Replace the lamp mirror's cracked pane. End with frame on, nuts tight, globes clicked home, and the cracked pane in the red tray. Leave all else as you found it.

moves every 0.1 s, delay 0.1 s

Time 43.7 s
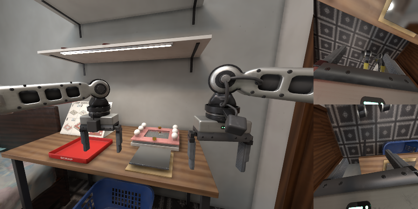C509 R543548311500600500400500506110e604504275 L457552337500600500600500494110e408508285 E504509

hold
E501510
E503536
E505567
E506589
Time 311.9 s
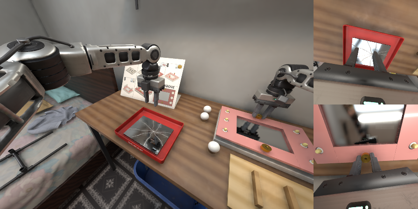C536 R631586349500600500407500537026e615528279 L499570355500600499584500445042e443514310 E506536

hold
R500500500500504500500
R500500500500524500500
R500500500500544500500
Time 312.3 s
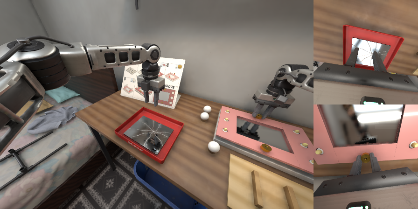C536 R631586349500600500410500543025e615528279 L499570355500600499584500445042e443514310 E506536

R500500500500554500500
R500500500500556500500
R500500500500557500500
R500500500500557500500e499495501
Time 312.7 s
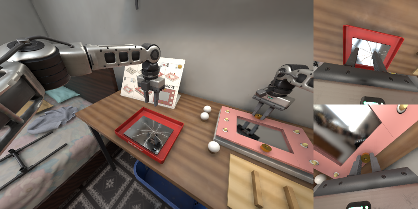C536 R631586349500600500467500594025e615528279 L499570355500600499584500445042e443514310 E506536

R500500500500556500500
R500500500500556500500
R500500500500556500500
R500500500500557500500
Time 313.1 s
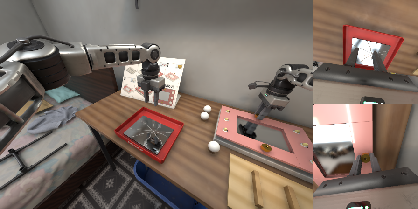C536 R631586349500600500548500588025e615526279 L499570355500600499584500445042e443514310 E506536

R500500500500557500500
R500500500500556500500
R500500500500556500500
R500500500500557500500
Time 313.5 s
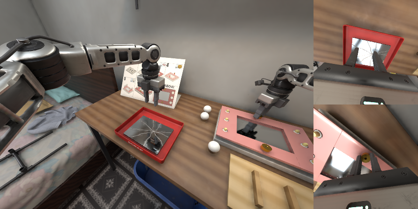C536 R631586349500600500597500524025e615526279 L499570355500600499584500445042e443514310 E506536

R500500500500557500500
R500500500500556500500
R500500500500556500500
R500500500500556500500e498494501
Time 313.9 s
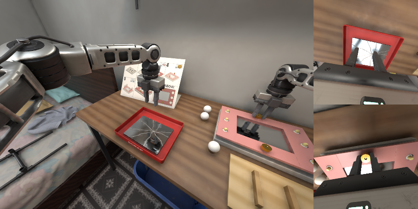C536 R631586349500600500583500444025e615526279 L499570355500600499584500445042e443514310 E506536

R500500500500557500500
R500500500500557500500
R500500500500556500500
R500500500500556500500
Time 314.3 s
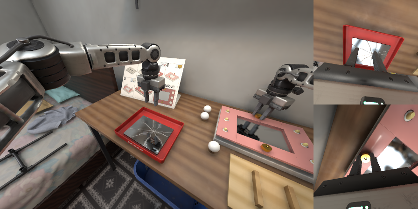C536 R631586349500600500514500401025e614524279 L499570355500600499584500445042e443514310 E506536

R500500500500557500500
R500500500500557500500
R500500500500556500500
R500500500500556500500
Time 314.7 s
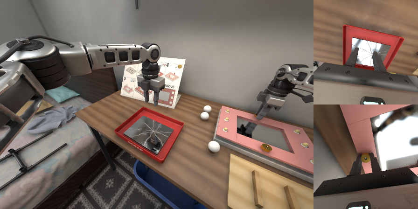C536 R631586349500600500436500423025e614523280 L499570355500600499584500445042e443514310 E506536

R500500500500557500500
R500500500500553500500
R500500500500533500500
R500500500500512500500
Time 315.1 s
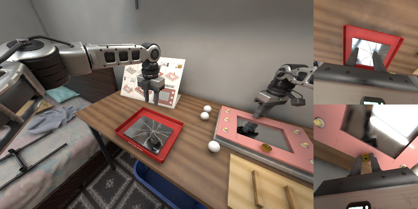C536 R631586349500600500401500489025e614523280 L499570355500600499584500445042e443514310 E506536

hold
hold
R500500500500500500513
hold
hold
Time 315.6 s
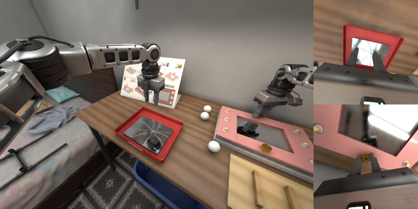C536 R631586349500600500400500494028e614523280 L499570355500600499584500445042e443514310 E506536

hold
R500500500500497500500
R500500500500478500500
R500500500500457500500
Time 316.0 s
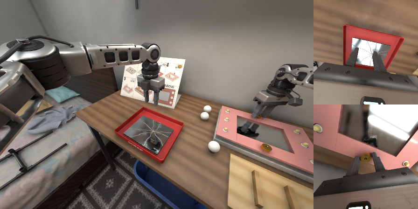C536 R631586349500600500400500492038e614523280 L499570355500600499584500445042e443514310 E506536

R500500500500448500500
R500500500500446500500
R500500500500446500500
R500500500500446500500
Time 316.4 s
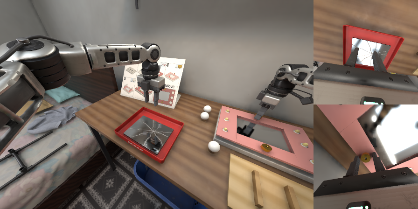C536 R631586349500600500429500430038e614524279 L499570355500600499584500445042e443514310 E506536

R500500500500446500500e499497500
R500500500500445500500
R500499500500445500500
R500500500500446500500
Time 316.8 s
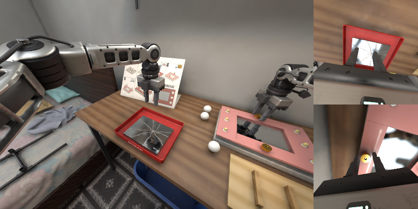C536 R631585349500600500501500400038e614523280 L499570355500600499584500445042e443514310 E506536

R500500500500446500500
R500500500500446500500
R500500500500446500500
R500500500500446500500
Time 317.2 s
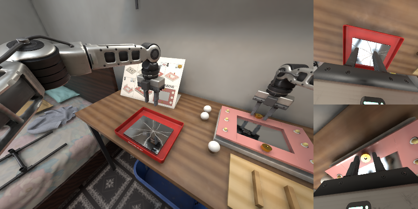C536 R631585349500600500573500431038e614525279 L499570355500600499584500445042e443514310 E506536

R500500500500446500500
R500501500500446500500
R500500500500446500500
R500500500500446500500
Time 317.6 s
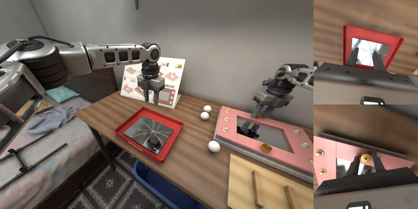C536 R631586349500600500600500504038e615525279 L499570355500600499584500445042e443514310 E506536

R500500500500445500500
R500500500500449500500
R500500500500468501500
hold
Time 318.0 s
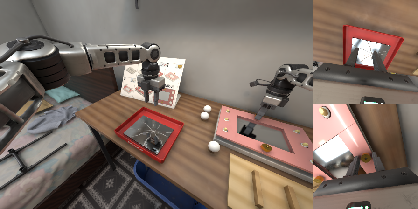C536 R631585349500600500567500574038e615526279 L499570355500600499584500445042e443514310 E506536

R500500500500498500500
hold
hold
hold
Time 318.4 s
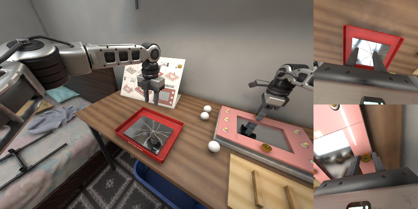C536 R631585349500600500559500581038e615526279 L499570355500600499584500445042e443514310 E506536

hold
R500500500500501500478
hold
hold
hold
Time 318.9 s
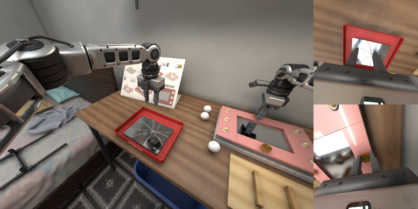C536 R631585349500600500560500580025e615526279 L499570355500600499584500445042e443514310 E506536

R500500500500511500500
R500500500500532500500
R500500500500547500500e499496501
R500500500500552500500
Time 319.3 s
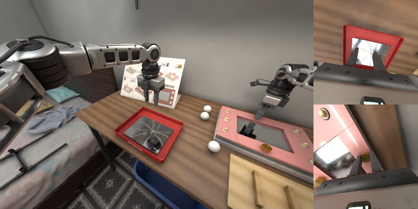C536 R631585349500600500581500559025e615526279 L499570355500600499584500445042e443513310 E506536

R500500500500553500500
R500500500500553500500
R500500500500553500500
R500500500500553500500
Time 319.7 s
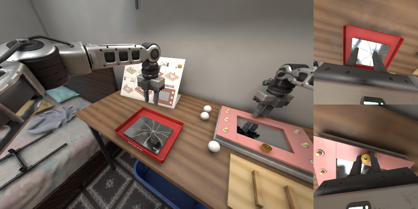C536 R631585349500600500599500485025e615525279 L499570355500600499584500445042e443513310 E506536

R500500500500554500500
R500500500500554500500
R499500500500553500500
R499500500500553500500
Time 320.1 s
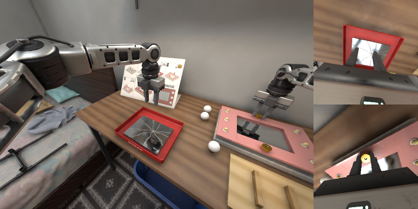C536 R631585349500600500559500419025e615525279 L499570355500600499584500445042e443513310 E506536

R499500500500553500500e499496501
R499500500500554500500
R499500500500554500500
R499500500500554501500
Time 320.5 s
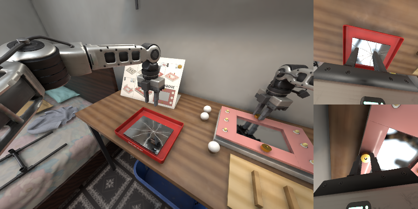C536 R631586349500600500485500401025e614524279 L499570355500600499584500445042e443514310 E506535

R499500500500542501500
R500500500500521500500
hold
R500500500500502500500
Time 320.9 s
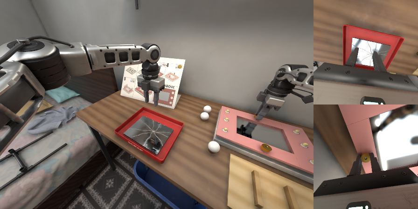C536 R631586349500600500443500418025e614524279 L499570355500600499584500445042e443514310 E506536

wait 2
R500500500500501500540
R500500500500501500540
R500500500500501500539
hold
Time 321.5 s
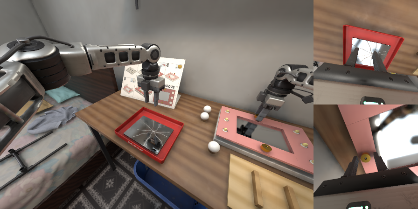C536 R631586349500600500442500419062e614524279 L499570355500600499584500445042e443514310 E506536

R500500500
hold
R500494500
R500482500
R499471500
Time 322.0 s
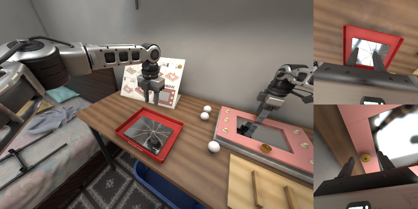C536 R631585349500600500441500419070e614524279 L499570355500600499584500445042e443514310 E506536

R496464501501500501500
R486468506502503504500
R470479512505506508500
R458491517507508511500e500493496
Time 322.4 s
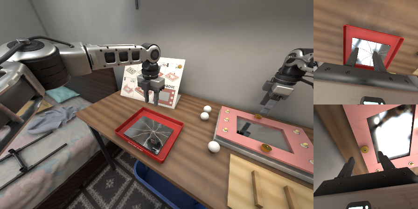C536 R628572350498600502440500420070e613518279 L499570355500600499584500445042e443514310 E506536

R452498519509509513500
R448501520509509514500
R447502520508510515500
R447502521508510515500
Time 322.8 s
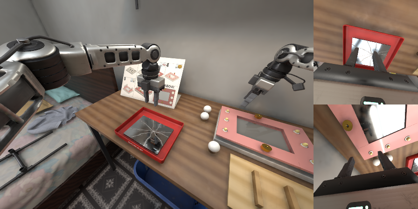C536 R608569358481597515431498428070e614517278 L499570355500600499584500445042e443514310 E506536

R448502521508509516500
R448502521507509516500
R448502520507509516500
R447502520506508517500
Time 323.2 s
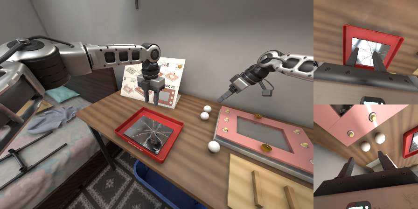C536 R586570367463588529422488438070e614520279 L499570355500600499584500445042e443514310 E506536

R449501520506508517500
R449501521506508517500
R448500520506507517500
R451501519505506517500
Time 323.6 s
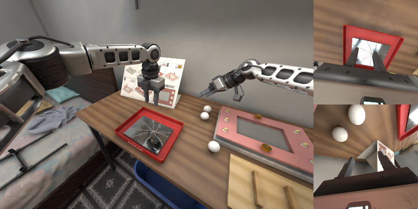C536 R563571375447574541420473446070e611525283 L499570355500600499584500445042e443514310 E506536

R455501518504506516500
R462503518503504512500
R470506517502502507500
R477508515501501503500
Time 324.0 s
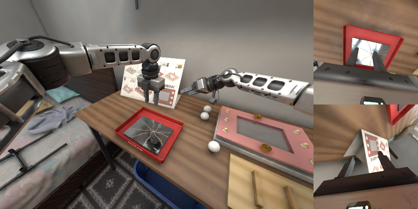C536 R544571383436559550424459451070e604531289 L499570355500600499584500445042e443514310 E506536

R482509514501501501500
R485509514
R486509513
R486508512
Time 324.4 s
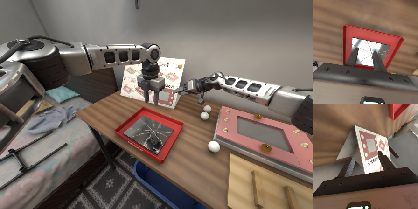C536 R535575390435556551424457451070e595535294 L499570355500600499584500445042e443514310 E506536

R486508512
R490506509
R495503504
hold
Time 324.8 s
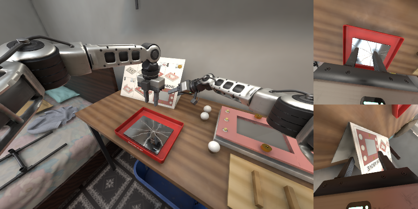C536 R530578394435556551424457451070e586538298 L499570355500600499584500445042e443514310 E506536

hold
hold
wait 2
R501500501
hold
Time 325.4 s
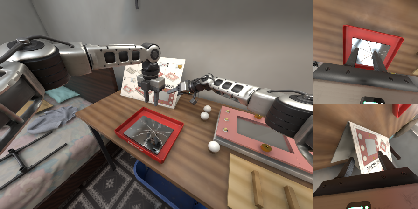C536 R529578395435556551424457451070e585538298 L499570355500600499584500445042e443514310 E506536

R500500500
hold
hold
R497499496 L491500490
R493499492 L481500479
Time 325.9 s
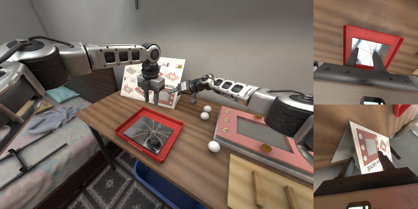C536 R529578395435556551424457451070e585538298 L499570354500600499584500445042e443514310 E506535

R490498490 L472499471
R490499491 L470500468
R491499491 L473500470
R490499490 L479500476e473496488
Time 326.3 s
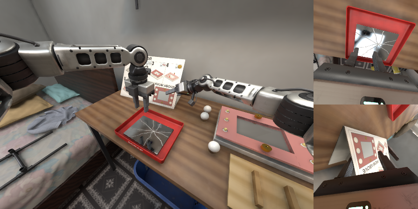C536 R526578391435556551424457451070e589536297 L487570342500600500584500445042e427512306 E506536

R490498490 L488500487
R490499491e503490499
R490499491e502488499 L500500499e500500500
R490499490e501489500
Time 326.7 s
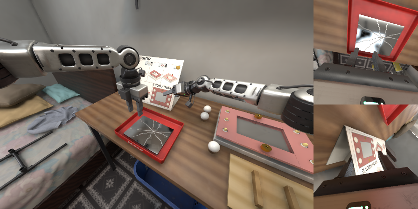C536 R522577387435556551424457451070e591533296 L483570337500600500584500445042e420511302 E506536

R491499490e501490500
R492499491e501490499
R494500494e500492499
R499501496e501497500
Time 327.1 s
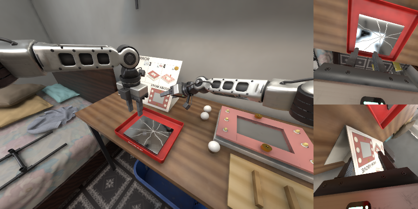C536 R518576383435556551424457451070e591528296 L483569337500600499584500445042e420511303 E506535

R507497494e508494496
R516493491e514487492
R522489490e517482489
R524487488e518480487
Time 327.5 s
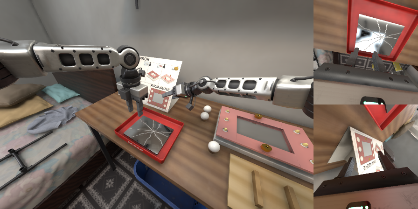C536 R522575380435556551424457451070e594525294 L483570337500600499584500445042e420511303 E506536

R522488488e517483487
R518490490e514487488
R510494494e508493493
R504498498e503497497
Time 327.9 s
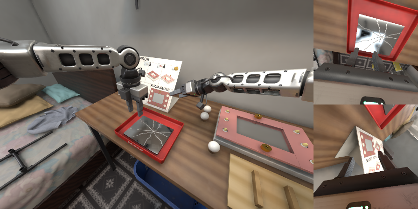C536 R531570375435556552424457451070e601517289 L483570337500600499584500445042e420511303 E506536

hold
hold
R508498501506494492492 L500500500500500500520
R517496501513488483500
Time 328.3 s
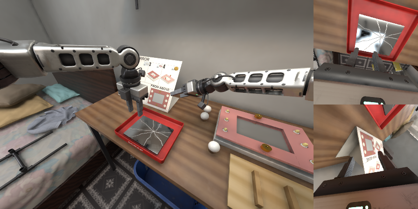C536 R531570375435557551424458450065e602517288 L483570337500600499584500445042e420511303 E506536

R525493501519483476500
R528494501521479471500
R529494502521478469500
R529497502519478470500
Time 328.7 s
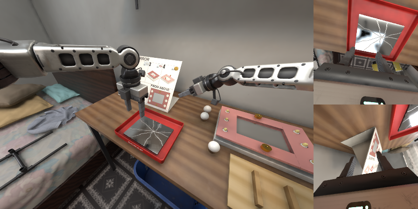C536 R542567376444565552434504425062e605514285 L483570337500600499584500445062e420511303 E506536

R529500501518477470500
R530503501517475470500
R531504502516473469500
R531505502516472468500
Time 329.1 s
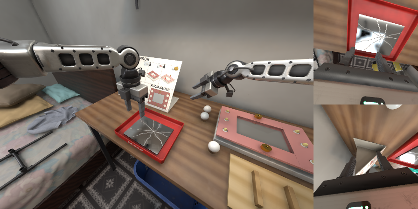C536 R555568376456573553476547415062e607512283 L483570337500600499584500445062e420511303 E506536

R532505502515471467500
R533506501514471466500
R532506502512470466500
R532505502510469467500
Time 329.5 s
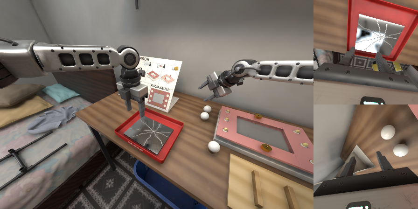C536 R569570377471579554539561431062e609513281 L483570337500600499584500445062e420511303 E506536

R533505501508468467500
R533505501507468467500
R532504502506468466500
R531504502504469467500
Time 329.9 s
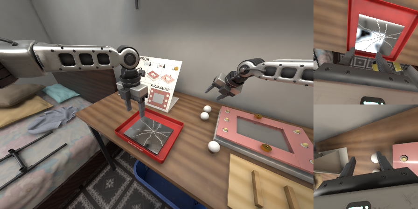C536 R583572378486583553588535468062e611514280 L483570337500600499584500445062e420511303 E506536

R526503501502474473500
R519503500500480481500
R510502500500489490500
hold
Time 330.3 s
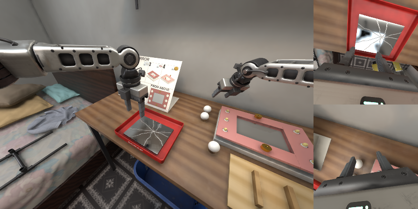C536 R593573378497585553600502503062e611515280 L483570337500600499584500445062e420511303 E506536

R500500500500500499500
hold
B500500499
B500500493
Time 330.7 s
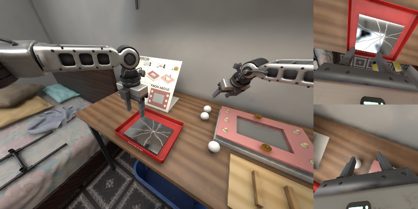C536 R593573378498585553600500504062e611514280 L483570337500600499584500445062e420511302 E506536

B500500481
R501500500 B500500466
R502500499 L501500500 B500500453
B500500443
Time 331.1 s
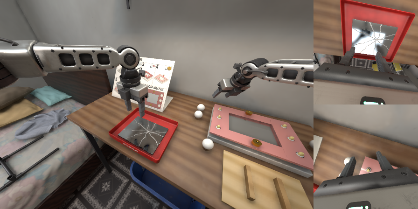C536 R593573378498585553600500503062e610514282 L483570337500600499584500445062e419511301 E506536

L501500500 B500500435
R501500500 B500500429
B500500425
B500500425
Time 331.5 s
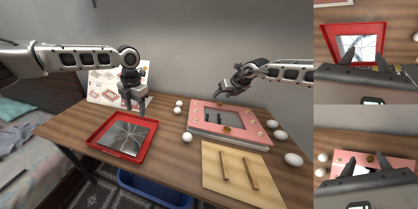C536 R594573378498585553600500503062e610514283 L483570337500600499584500445062e418511300 E506536

B500500428
B500500434
B500500441
B500500451
